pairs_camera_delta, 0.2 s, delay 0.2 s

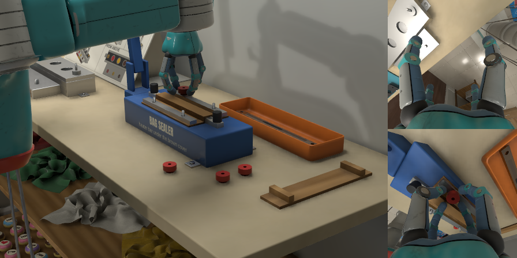R -23 -90 1384, 1 94 34, 58 28 -77, 36, tips 0 -24 123, 25 0 123, 0 25 124, -25 0 123. L -416 -234 1509, 2 94 35, 63 26 -73, 126, tips 0 73 123, 73 0 123, 0 -73 123, -73 0 123. Camera 495, -2 -94 -35

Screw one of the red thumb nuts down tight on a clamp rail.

R: position x=+0 y=+0 z=+0 rotation rx=-0.5 ry=-52.2 rz=-19.5 grip=+1 thumb thumb_x=+0 thumb_y=+0 thumb_z=+0 index index_x=+0 index_y=+0 index_z=+0 middle middle_x=+0 middle_y=+0 middle_z=+0 ring ring_x=-1 ring_y=+0 ring_z=+0 | L: position x=+0 y=+0 z=+0 rotation rx=+0.0 ry=+0.0 rz=+0.0
